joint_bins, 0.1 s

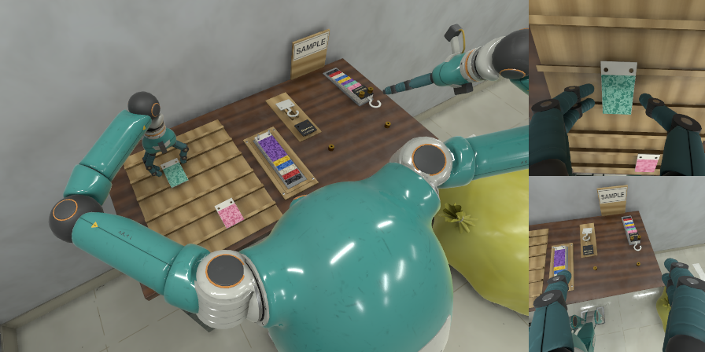R joints 126 142 -30 143 -51 100 -39, 219 -358 330, 67 -15 -73, -18 -98 4, 126, tips 0 -75 146, 12 74 147, -12 74 147. L joints 98 61 -66 92 -88 94 -41, 540 204 53, -1 1 -100, -6 -100 -1, 63, tips 0 41 146, 12 -39 146, -12 -40 147. Torso joints 429. Base. Camera -96 240 811, 49 -28 -83, -53 -85 -3

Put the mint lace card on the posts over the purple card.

128 128 128 128 128 128 128 255 128 128 128 128 128 128 128 128 128 126 127 127 128 127 126 128 128 128 128 128 128 128 128 128 128 128 128 128 128 128
